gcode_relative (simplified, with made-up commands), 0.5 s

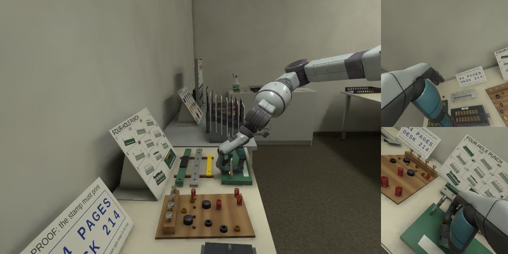R 646 -368 25, 1 0 -100, 100 -2 1, 2, tips 25 41 134, 27 72 136, 9 56 79. L 724 149 590, 0 0 -100, -99 -12 0, 119, tips 22 14 152, 30 -130 154, 6 -130 154. Camera 868 541 479, -7 -96 -26, -100 8 -4

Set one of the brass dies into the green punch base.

T1 G91 G1 X-0.2 Y-0.3 Z-0.2 A0.0 B0.0 C0.0 S7.1
T1 M100 (thumb) 0.0 -8.9 2.0
T1 M100 (index) -2.1 11.8 2.9
T1 M100 (middle) 0.0 -0.5 5.1
